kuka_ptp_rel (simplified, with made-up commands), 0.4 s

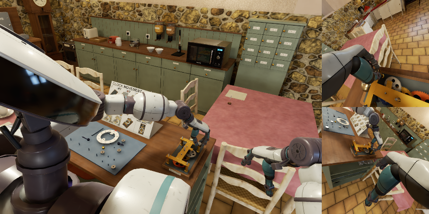R joints 10 55 26 124 75 -89 -10, 495 -456 250, 0 0 -100, 87 50 -1, 119, tips 21 -14 152, 30 130 154, 6 130 155. L joints 94 9 -98 65 90 -39 -9, 799 -214 99, 3 -2 -100, -45 89 -3, 11, tips 26 -43 153, 34 -76 155, 8 -72 153. Torso joints 542. Base. Camera -108 -245 837, 83 25 -50, 30 -95 3

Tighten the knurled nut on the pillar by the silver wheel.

R: PTP_REL {A1 -0.13, A2 -0.06, A3 0.14, A4 0.01, A5 0.02, A6 -0.02, A7 -0.08}
L: PTP_REL {A1 -4.22, A2 -5.64, A3 10.08, A4 -15.41, A5 16.25, A6 -16.70, A7 -42.29}
L: GRIP(0.2)
L: SET_thumb({thumb_x -1.7, thumb_y -1.0, thumb_z 0.1})
L: SET_middle({middle_x 1.1, middle_y -1.1, middle_z 0.7})
